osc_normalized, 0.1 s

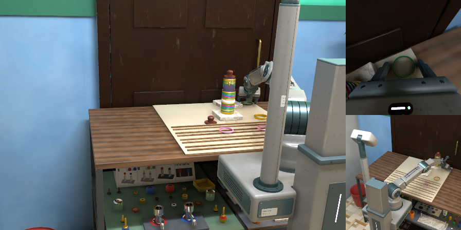R 900 -221 25, 67 -24 -70, -34 -94 0, 80. Base. Camera -997 682 599, 92 -23 -31, -23 -97 3

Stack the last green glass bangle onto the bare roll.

[0.000, 0.000, 0.000, 0.000, 0.000, 0.000, -0.10, 0.000, 0.000, 0.000]
